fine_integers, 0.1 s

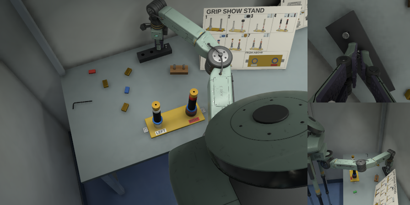R 888 -14 860, 0 0 -100, -87 49 0, 4. Base. Camera 34 236 1893, 47 -10 -88, -32 -95 -6
88825,-1423,85957,-15846,27067,-6,425,0,0,0

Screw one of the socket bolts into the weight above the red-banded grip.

88825,-1423,86257,-15849,27068,16,39,0,6,0
